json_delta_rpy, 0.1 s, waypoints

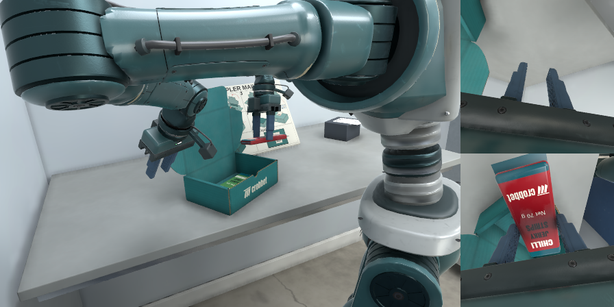R 389 -160 153, -8 27 -96, -90 40 19, 55. L 448 215 175, 58 -7 -81, 11 99 -1, 30. Base. Camera -53 646 421, 54 -77 -33, -83 -56 -7

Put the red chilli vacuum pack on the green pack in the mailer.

{"right": {"position": {"x": 16.7, "y": 35.5, "z": -8.0}, "rotation": {"roll": -3.3, "pitch": -3.8, "yaw": 8.1}, "grip": 0.46}, "left": {"position": {"x": 0.0, "y": 0.0, "z": -0.1}, "rotation": {"roll": 0.1, "pitch": 0.4, "yaw": 0.1}}, "base": {"forward": -0.5, "left": 0.0, "turn_left": 0.0}}
